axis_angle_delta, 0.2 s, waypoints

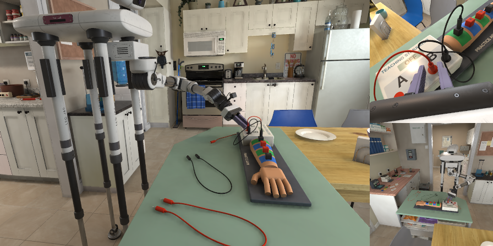R 742 -27 92, 70 -43 -57, -53 -85 0, 26. Base. Camera 625 -1049 392, -17 95 -27, 99 17 -3

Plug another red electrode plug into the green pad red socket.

position: -1.7 0.9 2.8; rotation: 0.38 0.64 0.67 1.5
base: 0.0 0.0 0.0
